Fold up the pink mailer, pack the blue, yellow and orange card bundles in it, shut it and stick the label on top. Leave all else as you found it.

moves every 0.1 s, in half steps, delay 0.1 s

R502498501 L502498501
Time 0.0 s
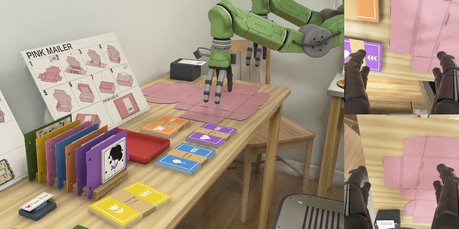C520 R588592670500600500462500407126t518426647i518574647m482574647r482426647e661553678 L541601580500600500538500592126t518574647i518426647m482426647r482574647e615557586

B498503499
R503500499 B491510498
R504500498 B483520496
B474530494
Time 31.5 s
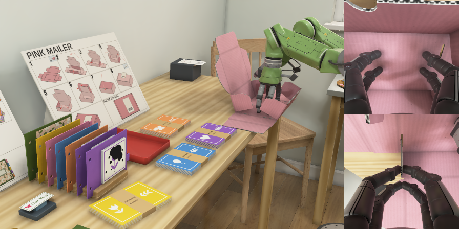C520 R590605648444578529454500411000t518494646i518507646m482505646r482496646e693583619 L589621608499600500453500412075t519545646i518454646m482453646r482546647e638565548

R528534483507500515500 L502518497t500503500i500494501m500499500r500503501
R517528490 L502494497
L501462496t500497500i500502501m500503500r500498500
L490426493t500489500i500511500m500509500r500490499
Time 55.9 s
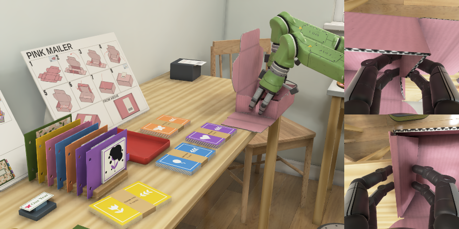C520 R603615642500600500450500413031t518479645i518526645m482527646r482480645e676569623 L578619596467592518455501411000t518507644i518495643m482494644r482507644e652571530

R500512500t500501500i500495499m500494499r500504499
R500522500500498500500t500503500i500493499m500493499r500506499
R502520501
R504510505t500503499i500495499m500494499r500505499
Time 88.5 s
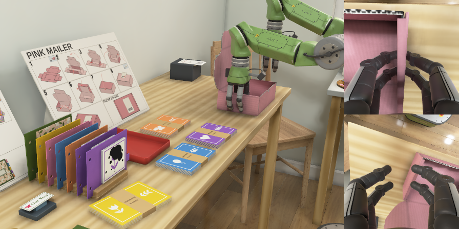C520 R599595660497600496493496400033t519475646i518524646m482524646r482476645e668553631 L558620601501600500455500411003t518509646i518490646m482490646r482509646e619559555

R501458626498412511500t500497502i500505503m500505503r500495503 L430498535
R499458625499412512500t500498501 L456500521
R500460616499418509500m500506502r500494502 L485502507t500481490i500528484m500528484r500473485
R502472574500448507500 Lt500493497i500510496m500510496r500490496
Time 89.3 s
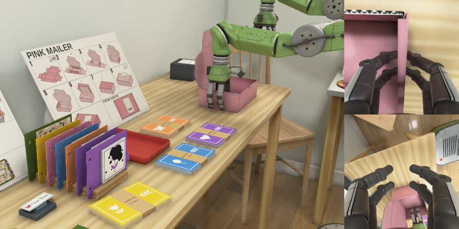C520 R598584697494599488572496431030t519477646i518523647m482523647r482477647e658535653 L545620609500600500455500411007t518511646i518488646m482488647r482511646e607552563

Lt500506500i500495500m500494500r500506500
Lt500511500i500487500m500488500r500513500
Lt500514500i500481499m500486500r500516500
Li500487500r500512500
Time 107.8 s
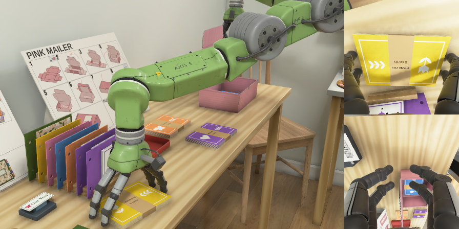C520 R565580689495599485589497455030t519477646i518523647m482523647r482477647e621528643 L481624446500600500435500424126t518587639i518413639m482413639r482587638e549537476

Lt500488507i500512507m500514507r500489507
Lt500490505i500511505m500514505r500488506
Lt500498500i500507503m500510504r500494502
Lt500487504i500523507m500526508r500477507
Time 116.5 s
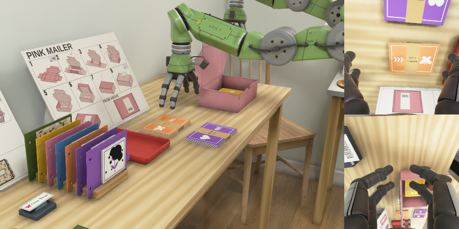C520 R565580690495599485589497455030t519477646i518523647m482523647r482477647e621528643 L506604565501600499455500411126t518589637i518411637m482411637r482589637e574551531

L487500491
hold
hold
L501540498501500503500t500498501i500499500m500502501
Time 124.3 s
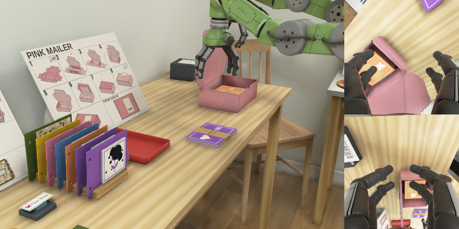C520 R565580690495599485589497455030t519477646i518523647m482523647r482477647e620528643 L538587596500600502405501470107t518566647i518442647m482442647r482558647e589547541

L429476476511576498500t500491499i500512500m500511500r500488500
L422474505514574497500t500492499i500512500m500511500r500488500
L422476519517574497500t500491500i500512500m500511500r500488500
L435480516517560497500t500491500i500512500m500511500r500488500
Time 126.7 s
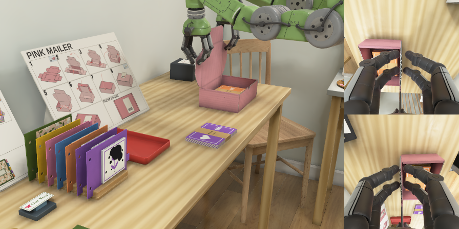C520 R556580673494599485590499456005t519489647i518510647m482510647r482489647e618532634 L525580612508599513410502544007t518513647i518489647m482490647r482511647e573539552

Rt500506500i500494500r500506500 Lt500495500i500505500m500501500r500495500
Rt500507497i500491496m500490496r500510496 Lt500495500i500505500r500495500
Rt500516491i500477486m500477486r500523486 Lt500498499i500504498m500505498r500496498
Rt500524484i500465475m500465475r500534476 Lt500489494i500519490m500521490r500482490
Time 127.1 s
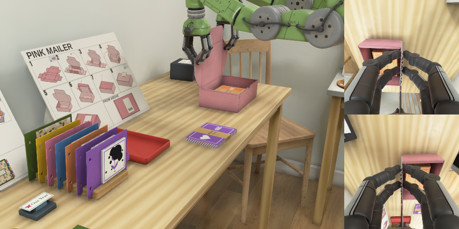C520 R556580673494599485590499456000t519492648i518508648m482507648r482492648e618531634 L525580612508599514410502544000t518508647i518492648m482491647r482508647e573539552

Rt500525484i500464474m500464474r500535475 Lt500480487i500531479m500534479r500470480
Rt500524485i500465476m500465475 Lt500475484i500536474m500538473r500464474
L502498497i500535475m500537474r500465475
R506498495502512501500 L506498495501486503500t500476486i500535476m500536475
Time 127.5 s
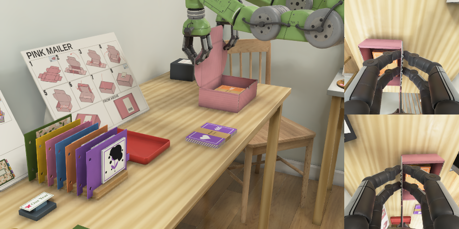C520 R556580673494599485590498456000t519494646i518506646m482506646r482493646e618532634 L525580612509599514410502544000t518507645i518494646m482494646r482506646e573539552

R513498492503530502500 L513498492501470503500t500477486
R516498487502550504500 L520498492501452503500r500465476
R517496485501564503500 L523498491501438503500
R517496482500570500500 L523498494500428500500
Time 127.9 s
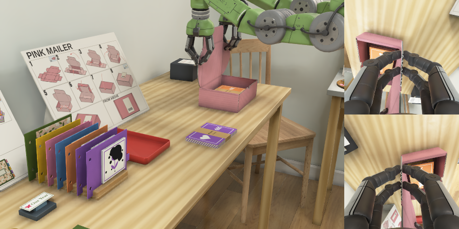C520 R558580672489599489575501434000t519494646i518506646m482506646r482493646e622536631 L527580611503599515402500520000t518507646i518494646m482493646r482506646e577541550

R514498480498574499500 L523498499500424500500
R510500478498576499500 L522500503500424500500
R507500476498578499500 L521500505500424500500
R505498475500578500500 L522498507501424498500
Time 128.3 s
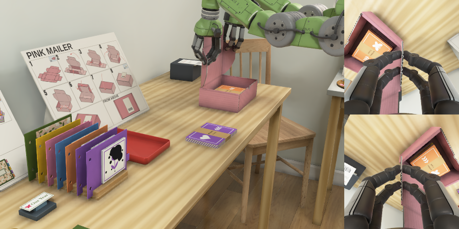C520 R560580669485599495537501407000t519494646i518506646m482506646r482493646e626544626 L531580611495599515404499473000t518507646i518495646m482493646r482506646e583543548

R502498475500576500500 L520498509501422498500
R501498474499576502500 L519498511502424501500
R500500476501574503500 L518500512501426503500
R501500477501566506500 L518500510504434505500
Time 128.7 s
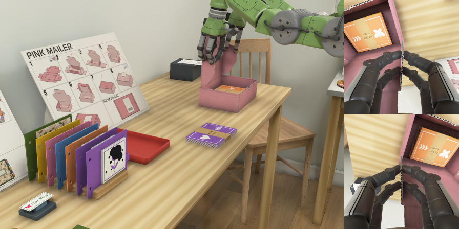C520 R560580664484599505476501403000t519494646i518506646m482506646r482493646e628550621 L535580614487599510437500422000t518507646i518495646m482493646r482506646e588541548

R502500479502554508500 L517500507507446507500
R516506480509538518500 L526506498513464516500
R533514477519520530500 L538514487517482531500
R545524473527508538500 L547524477522492542500
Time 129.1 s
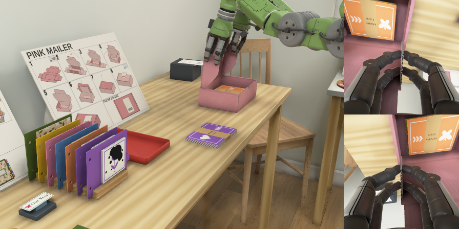C520 R562581660478596515444500417000t519494646i518506646m482506646r482493646e631557616 L539581615475596510467502406000t518507645i518495646m482493646r482506646e593543548

R550532473531504543500 L551532472525498549500
R546540476533502547500 L547540474525502551500
R542546478533500547500i500466476r500533477 L541546475524504553500
R536548483536494544500 L533548477517508553500
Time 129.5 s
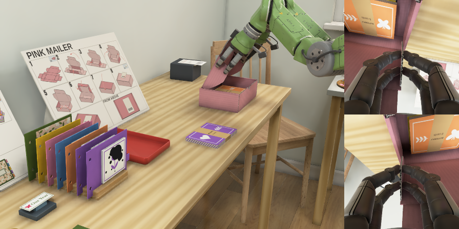C520 R571587655450579536442501418000t519494646i518506646m482506646r482493646e655575601 L548587611444579526467507406000t518507645i518495646m482493646r482506646e609560530

R532546488540488537500 L526548476510516553500
R523532491531490526500e576496453 L517534482505516539500e523540434
R511514495e544490472
R503504499505498503500 L502506497
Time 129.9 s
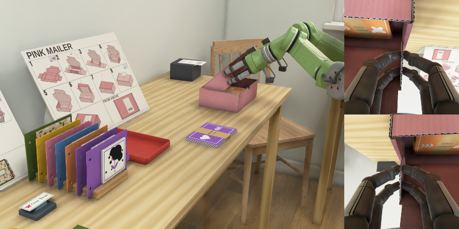C520 R576594654433558546447506416000t519494646i518506646m482505646r482493646e681579586 L552594608426557536458502409000t518507645i518494646m482493646r482506646e618570512

hold
hold
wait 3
R499496497
hold
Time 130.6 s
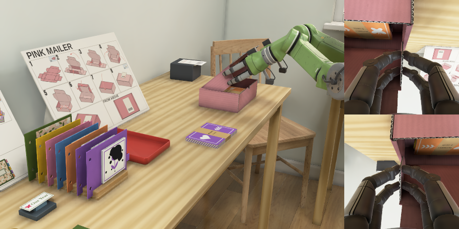C520 R576595654432556547447507415000t519493646i518506646m482505646r482493646e682578585 L552595607426556536457501410000t518507645i518494646m482493646r482506646e618570511

hold
Rt500522487i500469480m500469479r500531480
Rt500510495i500485493m500485493r500515493
Rt500499500i500500501m500499500r500500501
Rt500499500i500501500m500501500r500499500
Rt500499500i500502500m500502500r500499500
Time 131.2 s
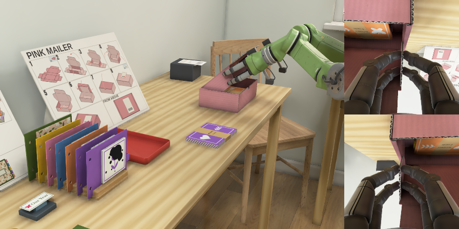C520 R576594653432556547447507415000t519491647i518506647m482506647r482491647e682578585 L552595607426556536457501410000t518507645i518494646m482493646r482506646e618570511

Rt500500499i500502499m500502499r500499499
Rt500498499i500504499m500503499r500497499
Rt500493499i500508500m500509500r500492499
Rt500492500i500508501
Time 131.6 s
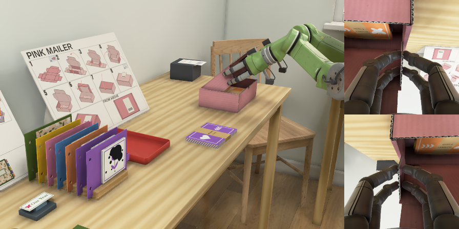C520 R576594653432556547447507415005t519488647i518509645m482509646r482489646e682578585 L552595607426556536457501410000t518507645i518494646m482493646r482506646e618570511

Rt500494500r500495500
Rt500499500
R517488490496502495500i500502500
R537474474493504488500
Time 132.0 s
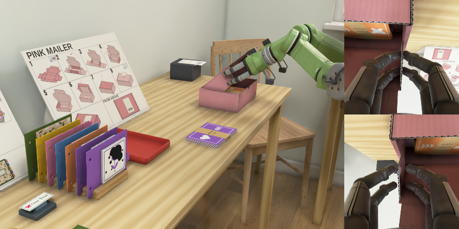C520 R576594653432556547447507415018t519482646i518516647m482517646r482483646e682578585 L552595607426556536457501410000t518507645i518494646m482493646r482506646e618570511

R544468467492506483500
R538470473492504483500
R537484506491506489500
R543500547488510492500
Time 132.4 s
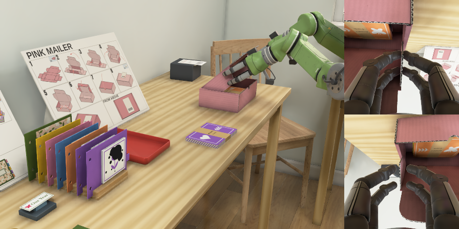C520 R585588648440565546445508417018t519483646i518517646m482517646r482483646e685575585 L552595607426556536457501410000t518507645i518494646m482493646r482506646e618570511

R536490571486508485500
R521464572483502476500
R509438547475492469500
R507420512470482465500
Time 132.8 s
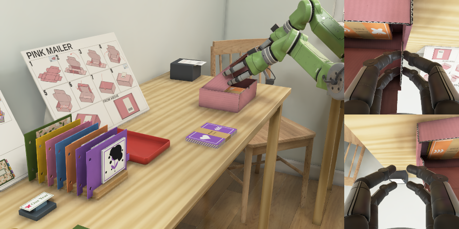C520 R591585661450577540443506418018t519483646i518517646m482517646r482483646e673576588 L552595607426556536457501410000t518507645i518494646m482493646r482506646e618570511

R503414485469476467500t500498500i500503500m500503500r500498500
R485434451475482473500t500492500i500508500m500508500r500492500
R465466420485492480500t500487500i500513500m500514500r500487500
R453492402491498484500t500486500i500514500m500514500r500486500
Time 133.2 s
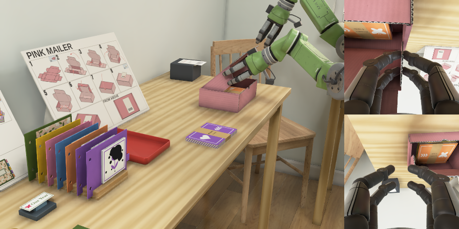C520 R591572658463591519455500411023t519480646i518519646m482519646r482481646e656564603 L552595607426556536457501410000t518507645i518494646m482493646r482506646e618570511

R452504400t500491500e506474480 Le500502500
R466510419498500496500
R481514443i500502500
R493512468
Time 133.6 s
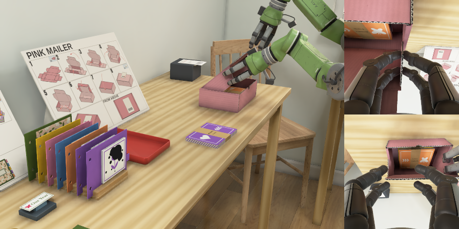C520 R582572639470594516455501411049t519467646i518533646m482532647r482468646e656558600 L552595607426556536457501410000t518507645i518494646m482493646r482506646e618570511

hold
hold
hold
Rr500501501
hold
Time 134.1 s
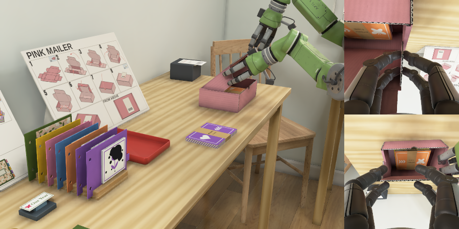C520 R581573635470594516455501411050t519467646i518533646m482533646r482467646e657559599 L553595607426556536457501410000t518507645i518494646m482493646r482506646e618570511

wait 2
Lt500485493i500522488m500524487r500478488
Lt500497499i500504498m500505498r500496498
Lt500501500i500499500m500499500r500501500
Lt500501500i500499500m500499500r500501500
Lt500501499i500498499m500499499r500501499
Lt500502499m500498499r500502499
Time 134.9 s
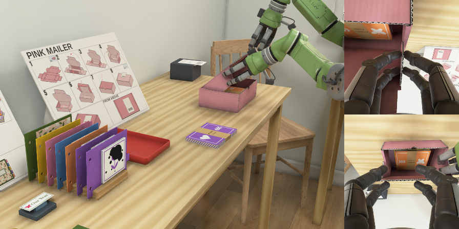C520 R581573635470594516455500410050t519467646i518533646m482533646r482467647e657559599 L552595607426556536457501410001t518510646i518493646m482491647r482508646e618570511

R501500498r500500499 Lt500507500i500491500m500492500r500509500
Lt500509500m500490500r500510500
R501500498 Lt500506501m500493500r500507501
Lt500502500m500498500
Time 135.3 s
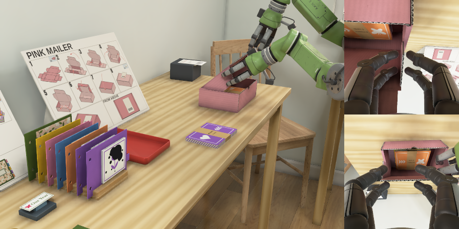C520 R581573635470594515455500410050t519467646i518533646m482533646r482467646e657559599 L552595607426556536457501410016t518517646i518485646m482484646r482516646e618570511

L509492494
L531480483t500499500
L549470475
L547470477
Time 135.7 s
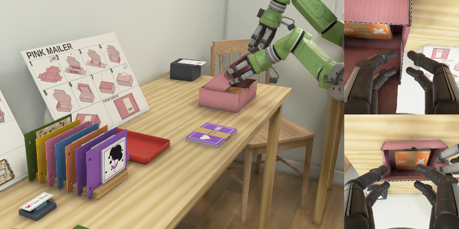C520 R581573635470594515455500411050t519467646i518533646m482533646r482467646e657559599 L556592605426556536457501410018t518517646i518483646m482483646r482517647e618570509

L523474467496498495500
L476480435484492482500
L438488421472490466500
Rr500499501 L416496445472496456500
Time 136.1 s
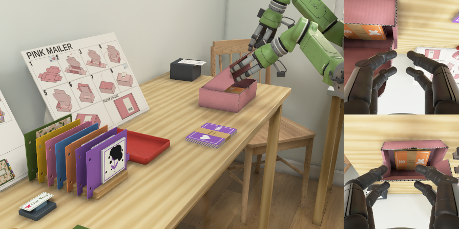C520 R581573635470594515455500411050t519467646i518533646m482533646r482467646e657559599 L557588595430565530460498408017t518517646i518483646m482483646r482517647e619568504

R505506496 L408500483475500449500
R517524492 L403504511478504447500
R530544489500498500500 L407506533482504449500t500505500i500495500m500495500r500505500
R536554483 L423510556486504454500t500511500i500489500m500489500r500510500
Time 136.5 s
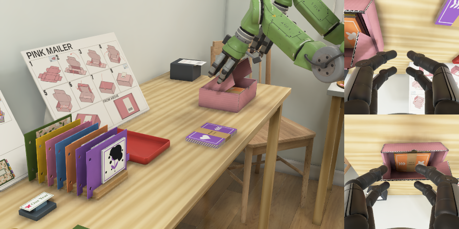C520 R583576634469594516456500410050t519467646i518533646m482533646r482467647e659561599 L538590592459590517458497409018t518517646i518483646m482483646r482517647e610561521

R535556480 L438510574485502461500t500515500i500484500m500484500r500515500
R530556484498500499500 L457512584487500469500t500517500i500482500m500482500r500518500
R526554486497500498500 L472514590490500476500t500518500i500481500m500481500r500519500
R522554489498500496500r500501499 L490516600492500480500t500518500i500481500m500481500r500520500
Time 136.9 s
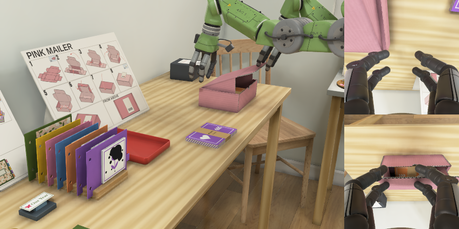C520 R589587631469594515456500410050t519467646i518533646m482533646r482467647e669567594 L527592605483598508456500410046t518532646i518469646m482469647r482530647e588547543

R521560490498500496500 L517518611494500484500t500518500i500480500m500481500r500520500
R516560491498500496500 L535518609495500489500t500518500i500480500m500481500r500519500
R512546493 L536516583497500493500t500515500i500484500m500484500r500515500
R506530495498500499500 L528510558
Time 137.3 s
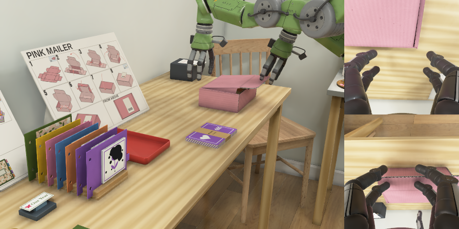C520 R593600629472595514456500410050t519467646i518533646m482533646r482468646e675571591 L529596629497600501456499410097t518557647i518443647m482444647r482556647e577532564

R503522495498500499500 L523510545501500498500
R502522497499500497500 L521510544499500497500
R502522497r500499500e499500502 L518508544501500496500e491462545
R501516498 L516506530e494470530
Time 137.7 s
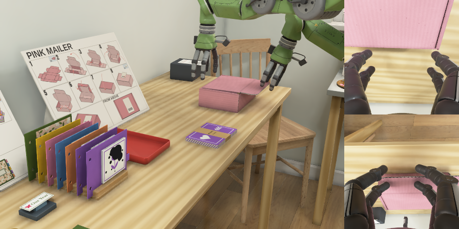C520 R594605629473595513456500410050t519467646i518533646m482533646r482467646e677572591 L533598638499600500456499410110t518563647i518437647m482437647r482562647e576524574

Re500502500 L510502514e498488513
R501500498500500500500m500500501r500500501
hold
Rr500499501 L502500494500500500500
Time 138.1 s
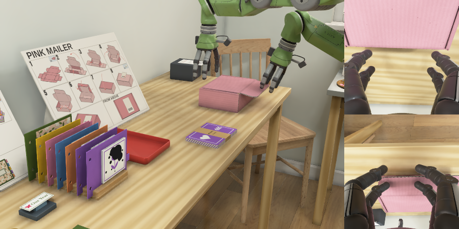C520 R594607629473596513456500410050t519467646i518533646m482533647r482467646e677572590 L535599642500600500456500410110t518563647i518437647m482437647r482562647e575520578

L501498496
R501502498499500497500 L499502497501500503500
R504506498497500493500 L502516494504500508500e514552483
R504510498495500489500e483502508 L503530488507502512500e526584469
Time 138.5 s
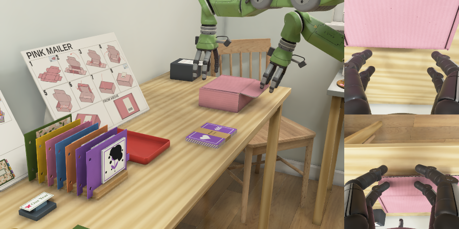C520 R594607629474596512456500410050t519467646i518533646m482533647r482467647e677572591 L535600642499600500456500410110t518563647i518437647m482437647r482562647e575520578

R505516496495500487500e480506508 L505538486
R505524496495500487500m500499500e479506510 L503536492502500504500
R501536498491500482500e471502514 L502526497i500501500r500501499
R493546503490500479500e460504519 Lt500499500
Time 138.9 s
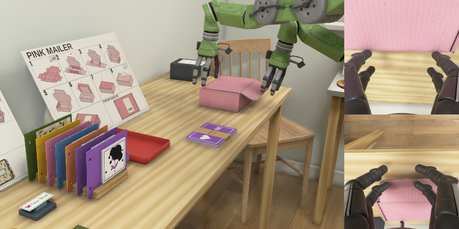C520 R595610628482598509456500410050t519467646i518533646m482532647r482467647e673572592 L535605641494600504456501410111t518564646i518437646m482437647r482562647e579531574

R489552505491500482500e464506517
R489552505493500488500m500501500e476510510 L503520495
R493532503e487508505 Lt500497501
Re493500503
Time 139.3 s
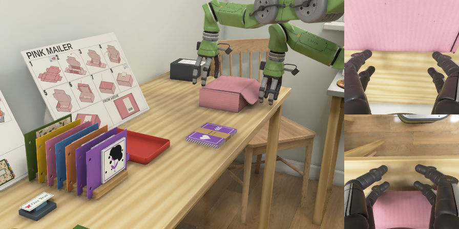C520 R594621628493600503456500410050t519467646i518533646m482533647r482467647e667573595 L535605641494600504456501410112t518565646i518437646m482437647r482563646e578531574

R499500502501500498500
Lt501497501i500501501
R497500501 Lt501496501
hold
R491496503502502504500 L506520495
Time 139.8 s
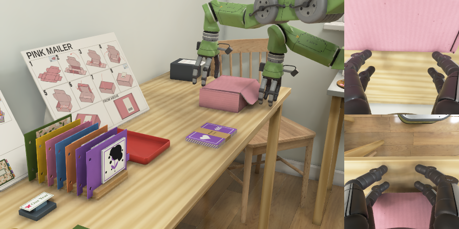C520 R594621629494600503456500410050t519467646i518533646m482533647r482466647e666574595 L535605641494600503456500410112t518564646i518437646m482437647r482563646e578531574

R483490508504502508500 L507520493t500496502i500501502
R478478511507502512500 Li500502502
R476462510509502516500
R479450510507500515500 Lt501496501
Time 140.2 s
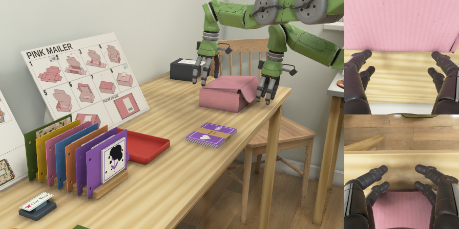C520 R592620630489599505456500410050t519467646i518533646m482533647r482466647e667574595 L535604641494600504456500410111t518564647i518436647m482437647r482563646e578532574

R479442510505500511500
R476438510502502504500
R475440512501502498500 Li500502500
R472458512497502493500 L509522494
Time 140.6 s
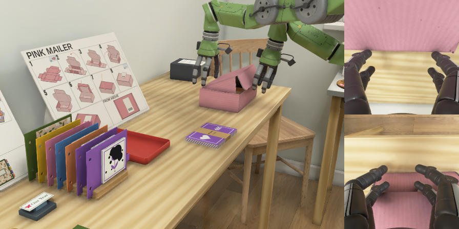C520 R588609632482598508456500410050t519467646i518533646m482533647r482466647e665573596 L535604641494600504456501410111t518563647i518436647m482437647r482563646e578532574

R472480512495502489500 Lt501495500i500503500
R482500509493502488500
R493512503493500488500 Lt501495501
R498510499496500492500
